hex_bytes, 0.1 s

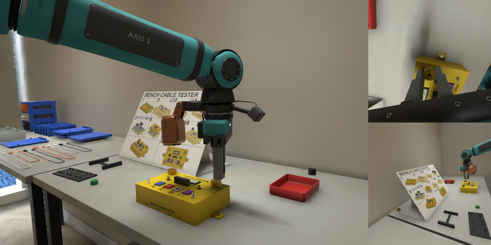R 74 191 592, 0 100 0, -29 0 -96, 23. Camera 281, 0 13 99, 100 3 0

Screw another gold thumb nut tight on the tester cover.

7748638047FB7FA661DCF
